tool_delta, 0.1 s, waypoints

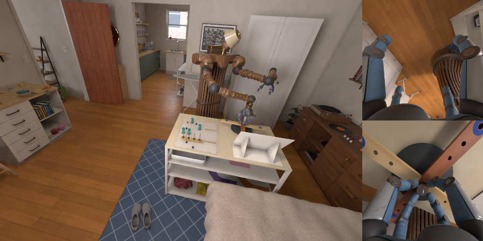R 764 882 1447, 0 100 0, -92 0 40, 37, tips 0 -28 179, 28 0 179, 0 28 179, -28 0 179. L 1246 711 2052, 0 100 0, 6 0 -100, 195, tips 0 110 179, 110 0 179, 0 -110 179, -110 0 179. Base. Camera 1790, 3 53 85, 100 -6 0

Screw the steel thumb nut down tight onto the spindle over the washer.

R500500500500500503493t500504500i495500500m500495500r505500500 L500500500500500500500 B500500500
